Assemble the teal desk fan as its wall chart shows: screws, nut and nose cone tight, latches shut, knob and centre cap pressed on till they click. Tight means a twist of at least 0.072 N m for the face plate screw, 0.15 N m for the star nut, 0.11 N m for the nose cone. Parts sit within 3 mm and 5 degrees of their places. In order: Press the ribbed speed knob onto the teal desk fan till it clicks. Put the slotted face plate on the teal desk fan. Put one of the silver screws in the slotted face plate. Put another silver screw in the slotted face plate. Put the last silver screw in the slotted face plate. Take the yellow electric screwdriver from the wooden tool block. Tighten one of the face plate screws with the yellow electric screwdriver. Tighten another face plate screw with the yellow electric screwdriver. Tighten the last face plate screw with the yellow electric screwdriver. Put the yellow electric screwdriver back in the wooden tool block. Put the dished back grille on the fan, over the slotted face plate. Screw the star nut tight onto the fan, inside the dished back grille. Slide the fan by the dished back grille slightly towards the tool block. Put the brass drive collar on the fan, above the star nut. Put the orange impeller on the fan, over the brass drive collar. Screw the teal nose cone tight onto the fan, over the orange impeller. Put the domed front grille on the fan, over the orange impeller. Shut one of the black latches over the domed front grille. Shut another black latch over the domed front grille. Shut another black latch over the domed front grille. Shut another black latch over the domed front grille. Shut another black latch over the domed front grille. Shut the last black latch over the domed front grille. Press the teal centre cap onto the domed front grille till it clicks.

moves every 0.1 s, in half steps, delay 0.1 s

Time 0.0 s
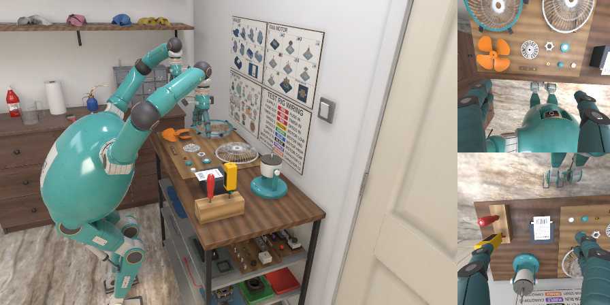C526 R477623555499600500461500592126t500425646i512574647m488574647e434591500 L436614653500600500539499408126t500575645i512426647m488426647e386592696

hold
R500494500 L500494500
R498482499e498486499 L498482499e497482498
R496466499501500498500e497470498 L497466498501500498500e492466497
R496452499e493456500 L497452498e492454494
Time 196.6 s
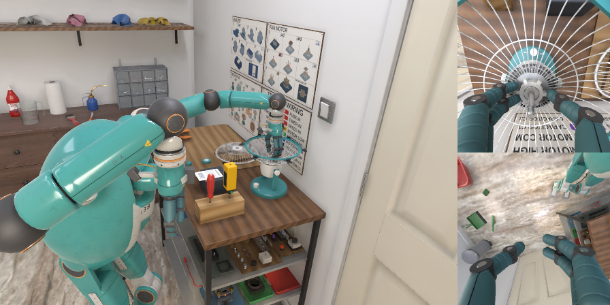C526 R474608383499600500496500600028t500477646i512522647m488522646e416584353 L553654569500600500465500594042t500529646i512467647m488472647e483604594

Lt500499500m500506500
Li500501500m500501500
Lt500489497i500510498m500508498
Lt500478492i500518495m500516494
Li500516496m500516495
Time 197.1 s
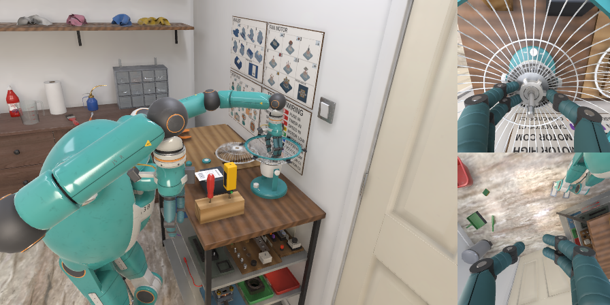C526 R474608383499600500496500600028t500477646i512522647m488522646e416584353 L553654570500600500465500594036t500526645i512473646m488475647e483604594

L500500498500508500500t500479492i500511497m500517494
L502498498500544500500
L504498498500584502500t500478492i500511497m500518494
L504500498500606502500t500475490i500514496m500520493
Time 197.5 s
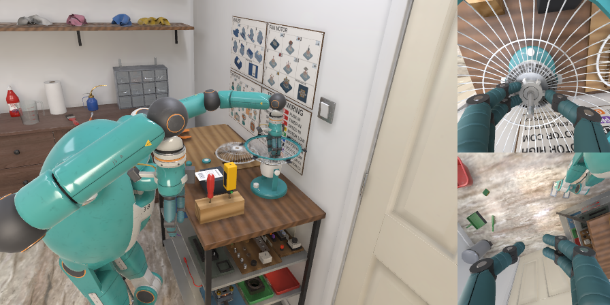C526 R474608383499600500496500600028t500477646i512522647m488522646e416584353 L554654570500600500496500600035t500526645i512473646m488475646e484605593

L504500498500610500500t500473488i500516495m500522492
L504500496500610500500
L502500496500608502500
L502498496500610502500t500474489e503494494
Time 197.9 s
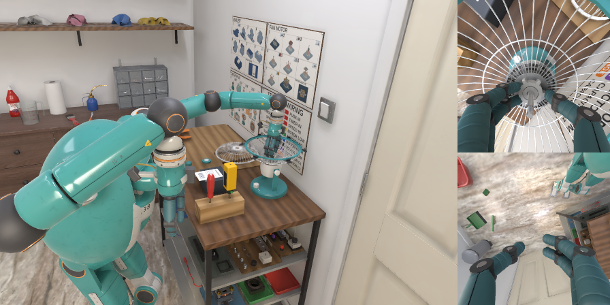C526 R474608383500600500496500600028t500477646i512522647m488522646e416584353 L555654569500600500570500572034t500525644i512473646m488475646e484606593

L502498496500608500500
L500498496500610500500
L500500496500608500500
L500500496500610502500
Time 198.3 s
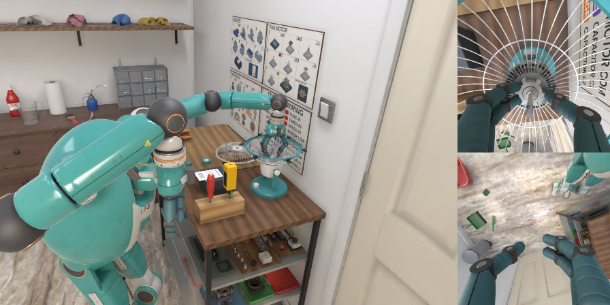C526 R474608383499600500497500600028t500477646i512522647m488522646e416584353 L555655568500600500600500499034t500525644i512473646m488475646e485605592

L500498498500608502500
L500498498500610500500
L498500498500610500500
L498500500500608500500m500524491
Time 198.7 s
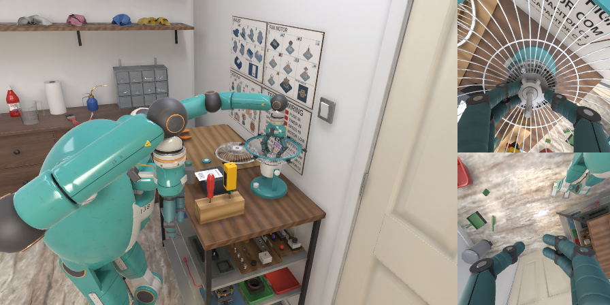C526 R474608383500600500496500600028t500477646i512522647m488522646e416584353 L554655567500600500569500428034t500524644i512473646m488474646e485606592

L498500500500610500500
L500498500500610500500
L500498502500608502500
L500500502500608502500
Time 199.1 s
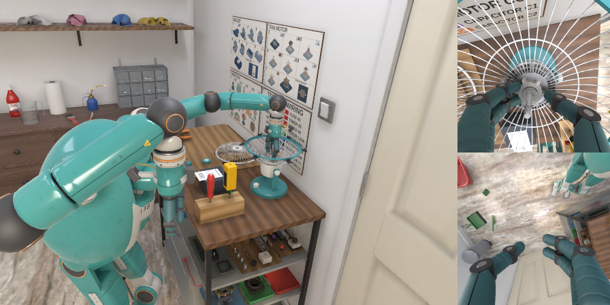C526 R474608383500600500496500600028t500477646i512522647m488522646e416584353 L553655567500600500495500400034t500525644i512473646m488474646e484606593

L500500502500608500500
L500500502498610500500
L502500502498610500500
L502500502500610500500
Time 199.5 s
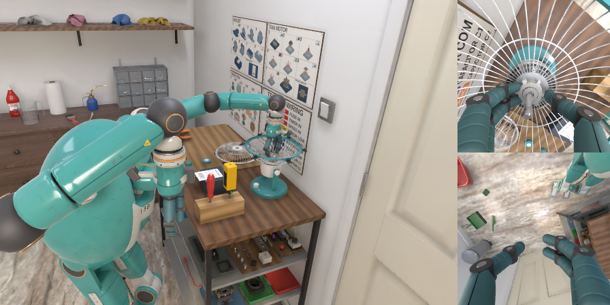C526 R474608383500600500496500600028t500477646i512522647m488522646e416584353 L552655568500600500425500434034t500525644i512473645m488475646e483607594

L502500502500610500500
L504500502500610502500
L504500500500602502500
L504498498500566500500
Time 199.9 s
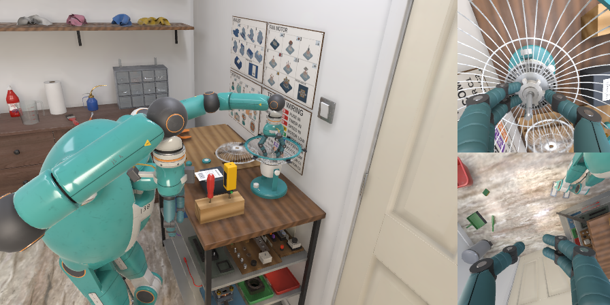C526 R474608383499600500496500600028t500477646i512522647m488522646e416584353 L552655569500600501400500507034t500525644i512473645m488475646e483607594

hold
hold
L504498496498500500500
hold
